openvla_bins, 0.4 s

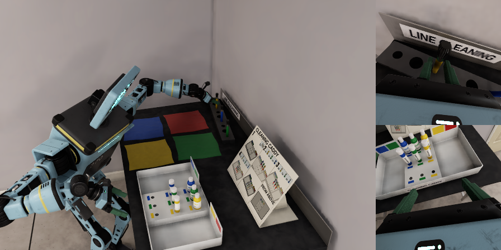R -271 337 1484, 77 46 44, 17 51 -84, 110. L 199 -159 2414, 78 33 53, 33 50 -80, 28. Base. Camera 1216, -2 -85 -53

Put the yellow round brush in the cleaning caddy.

128 128 128 128 128 128 255 129 128 128 128 128 128 48 128 128 128
